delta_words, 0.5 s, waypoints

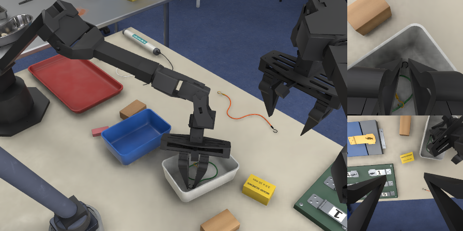R 212 412 449, -2 100 -2, -67 0 74, 66. L 43 616 458, -8 90 -44, -99 -1 16, 10. Camera 635, 0 67 74, 100 -1 0

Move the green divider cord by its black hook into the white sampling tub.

L down 1 tipaway 0 open 8
